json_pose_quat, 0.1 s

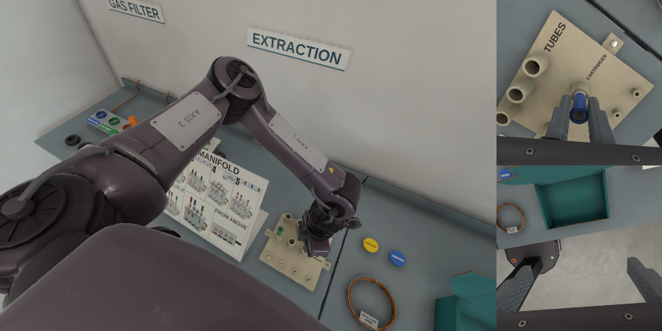R 352 -487 477, 0 0 -100, 0 -100 0, 110. L 390 26 70, 0 0 -100, -81 -58 0, 19. Base. Head 36 52. Camera 116 42 727, 50 36 -79, 59 -81 0
{"right": {"position": [0.352, -0.487, 0.477], "rotation": [0.001, -1.000, 0.000, 0.001], "gripper": 0.110}, "left": {"position": [0.390, 0.026, 0.070], "rotation": [0.002, -0.889, 0.458, -0.001], "gripper": 0.019}, "base": [0.000, 0.000, 0.000], "head": [0.628, 0.907]}

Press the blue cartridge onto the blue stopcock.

{"left": {"position": [0.390, 0.027, 0.087], "gripper": 0.000}, "head": [0.626, 0.906]}
